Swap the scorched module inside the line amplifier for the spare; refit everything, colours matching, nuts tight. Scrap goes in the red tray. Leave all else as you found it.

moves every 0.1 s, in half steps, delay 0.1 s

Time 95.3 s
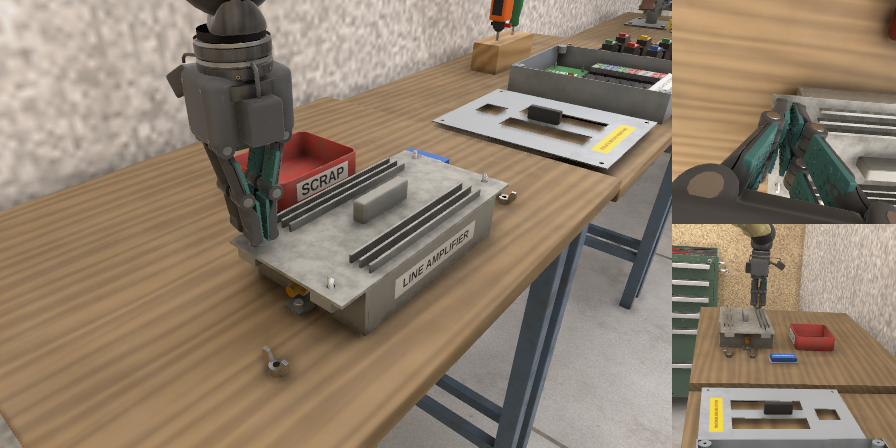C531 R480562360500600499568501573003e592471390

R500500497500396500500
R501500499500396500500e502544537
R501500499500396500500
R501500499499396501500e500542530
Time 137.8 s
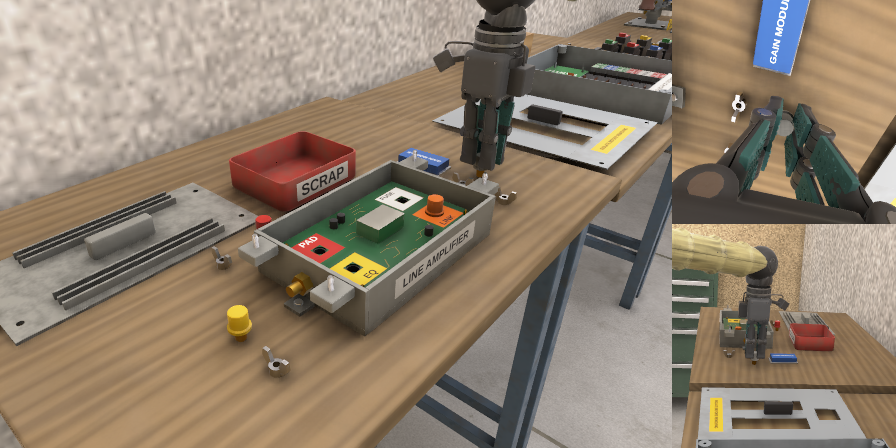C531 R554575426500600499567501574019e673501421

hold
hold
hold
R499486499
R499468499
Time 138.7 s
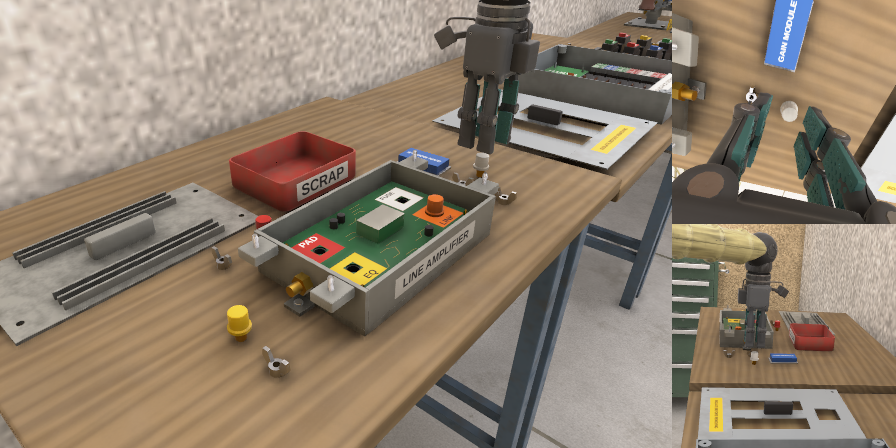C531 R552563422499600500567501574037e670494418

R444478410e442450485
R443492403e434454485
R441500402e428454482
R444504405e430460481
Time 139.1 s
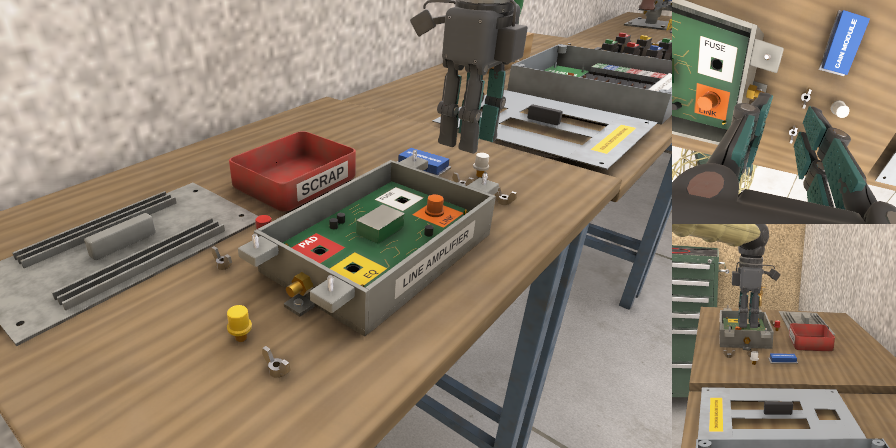C531 R540559403500600500567500574037e656483414

R452512419e438470484
R464518441e451482488
R481516468
R493510487
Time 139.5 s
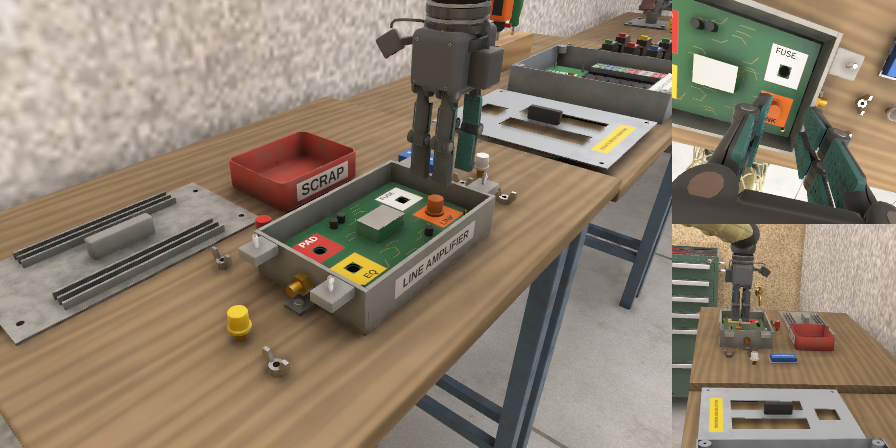C531 R531562387500600500567500574037e645478411

hold
hold
hold
R499514499
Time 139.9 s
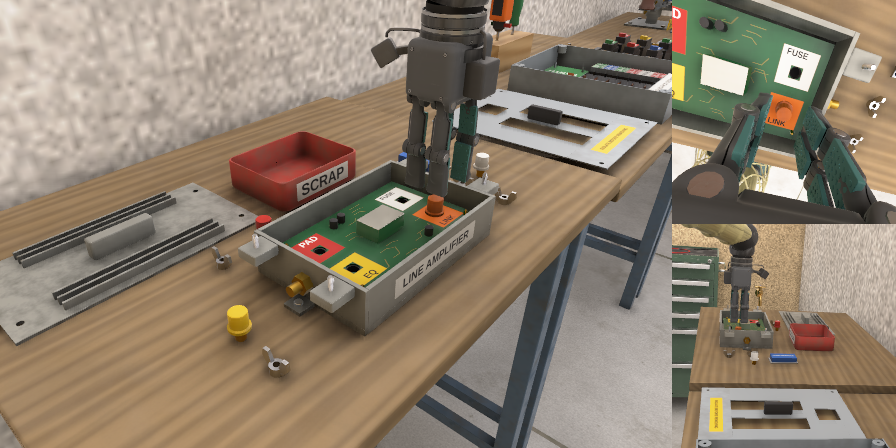C531 R530562387500600499567501574037e645478411

R499526499
R499530499
R500528500
R501522499
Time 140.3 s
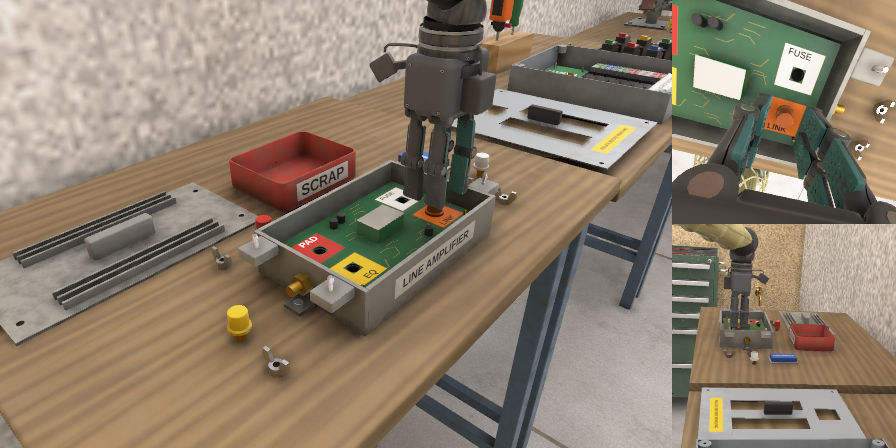C531 R530568386500600499567501574037e643479412

R499512499
R499506499
R501504499
R501502499
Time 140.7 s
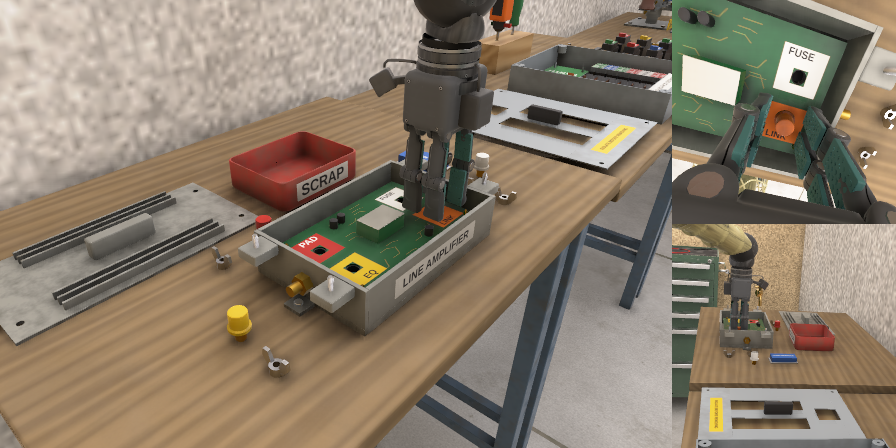C531 R530571386500600499567501574037e643480412

hold
R499500499500500500464
hold
hold
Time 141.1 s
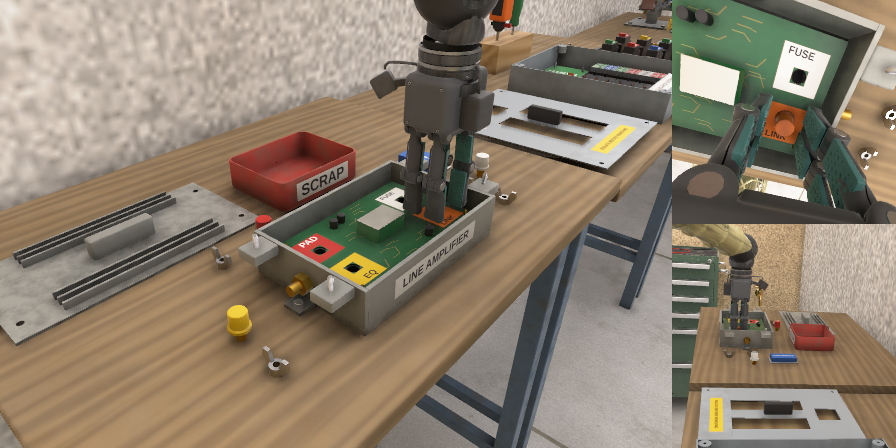C531 R530571386500600499567501574023e643480412

hold
hold
hold
R500494500
R500488500e506504503
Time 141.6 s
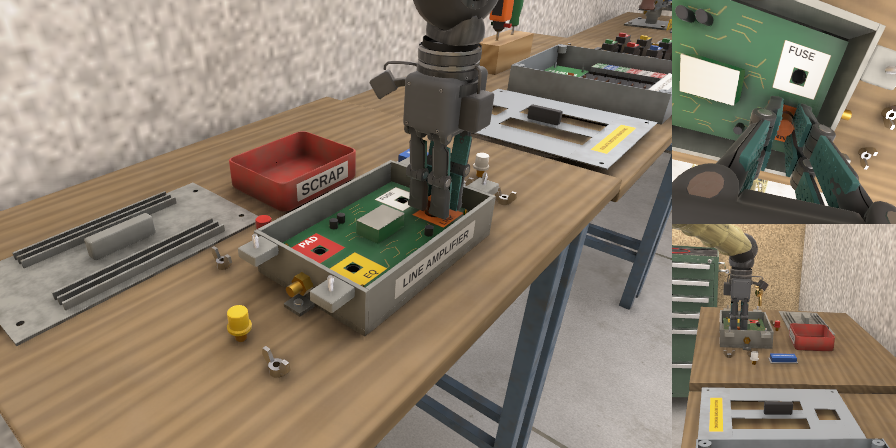C531 R530571386500600499567501574015e643480412

R500480500
R500470500
R500456497
R504444502
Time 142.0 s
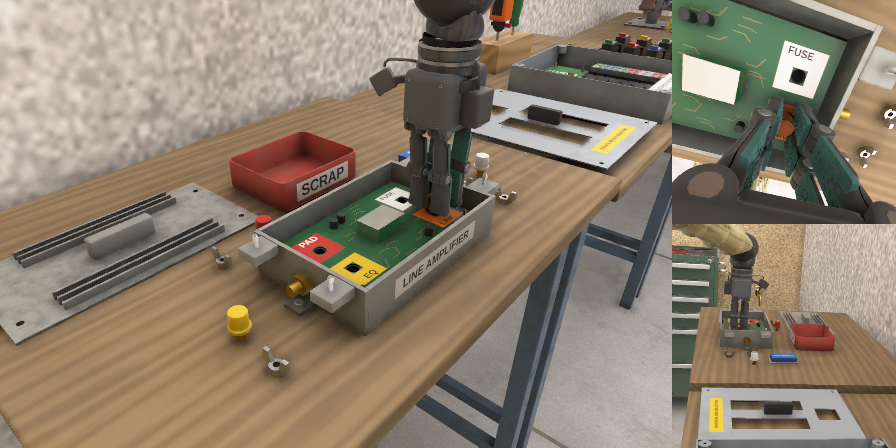C531 R530569387500600498567501574014e643480413

R519438518e535494497
R537444537e556510505
R562460557e580526513
R581484572e594546519
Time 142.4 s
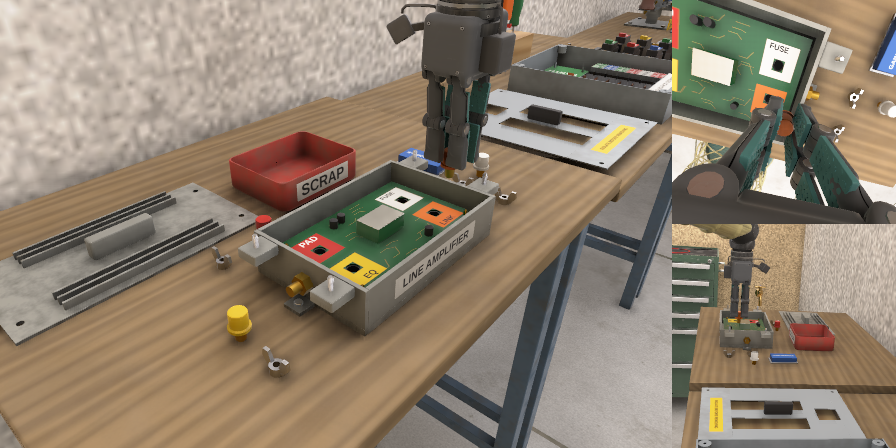C531 R538555394499600499567501574014e657481413

R588516579e597564525
R589542581e593578526
R581564575e583586524
R569576562e567584519
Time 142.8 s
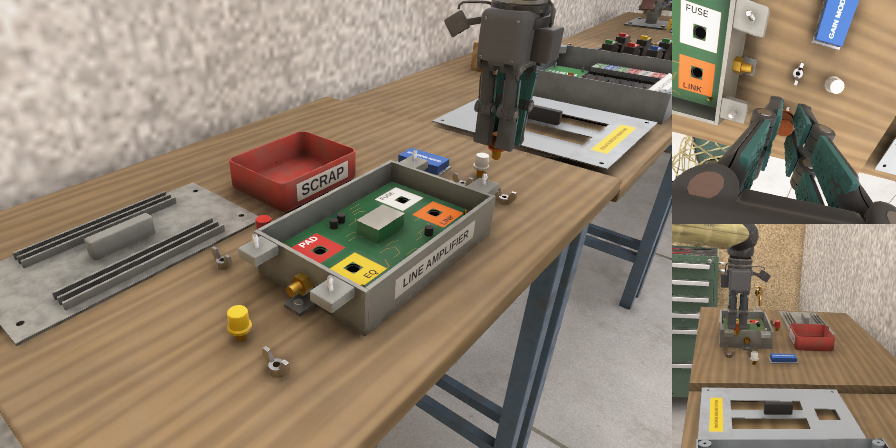C531 R555561409499600499567502574014e673493417

R545570540e543564514
R521552519
R507532504
R501512499501500499522
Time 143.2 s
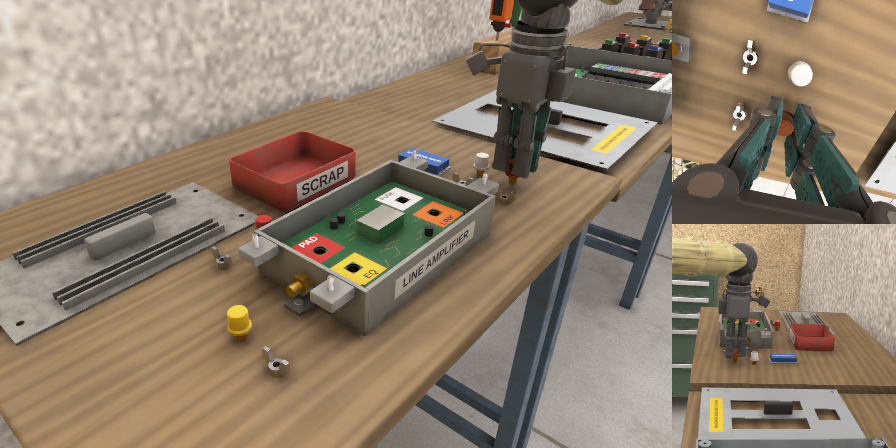C531 R563575418499600499567501574014e683507421

hold
hold
hold
hold
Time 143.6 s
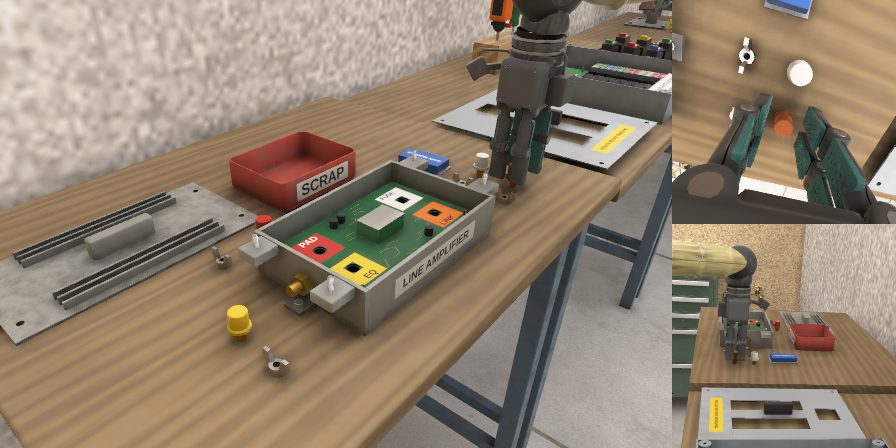C531 R564575418500600499567501574037e683507421

hold
hold
hold
R499486499
R497470497500498500500
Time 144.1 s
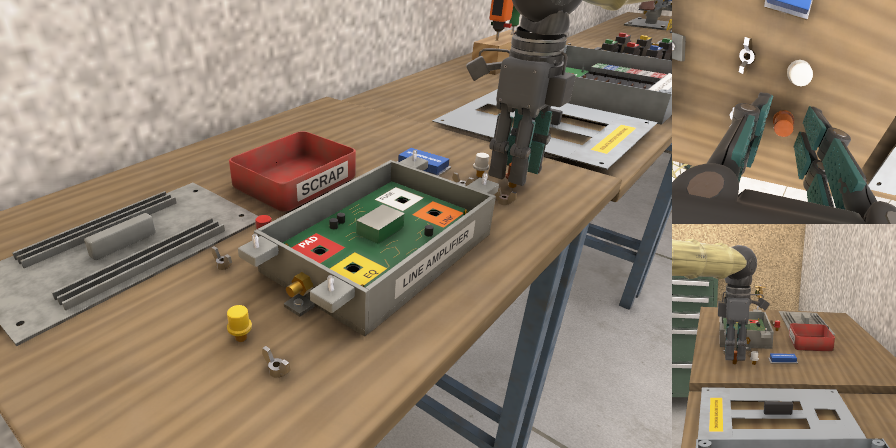C531 R564575417500600499567501574037e683507421

R495450494500494500500e500492497
R488434490500488500500e491498503
R468440475500472500500e469480502
R446456457500454500510e445454497
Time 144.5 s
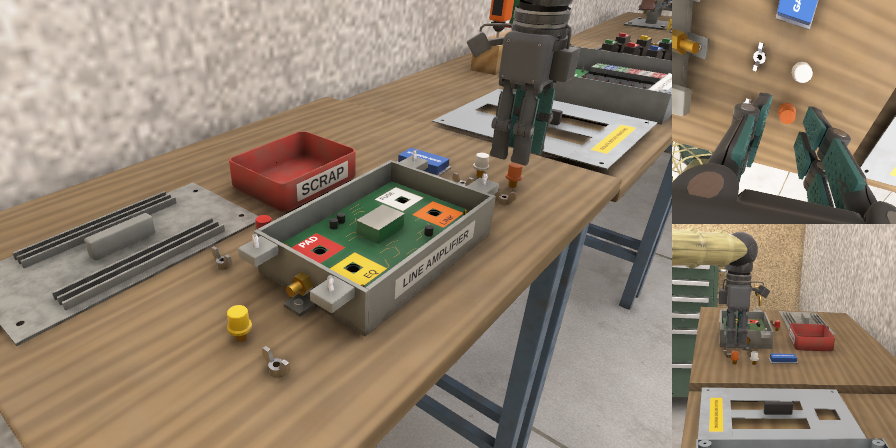C531 R562563416499600499562501579037e680504420

R427476439500438500500e425444493
R419490431500430500500e412448494
R415498429500424500500e408456495
R415500432499422501500e403462492
